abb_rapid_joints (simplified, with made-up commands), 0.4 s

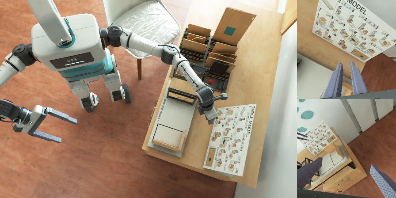R joints 99 47 -64 104 103 -71 -131, 505 -70 501, 38 65 -66, 35 -76 -55, 128. L joints 89 58 -64 50 63 -89 -96, 583 627 336, 29 23 -93, 94 8 32, 19. Torso joints 381. Base. Camera 760 262 1482, -31 6 -95, 23 97 -1
T_ROB_R: MoveAbsJ [98.8,47.2,-64.2,104.1,103.3,-70.9,-130.7], v10, fine, tool0;
T_ROB_R: g_MoveTo 128.0;
T_ROB_L: MoveAbsJ [89.4,57.8,-64.2,49.5,63.0,-89.2,-95.9], v10, fine, tool0;
T_ROB_L: g_MoveTo 19.0;
Set_torso [381.2];
Set_base [0.0,0.0,0.0];

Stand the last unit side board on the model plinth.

T_ROB_R: MoveAbsJ [98.8,47.2,-64.3,104.2,103.2,-70.8,-130.6], v400, fine, tool0;
T_ROB_L: MoveAbsJ [89.4,57.8,-64.1,49.6,63.1,-89.3,-95.9], v600, fine, tool0;
Set_base [0.0,0.0,13.4];
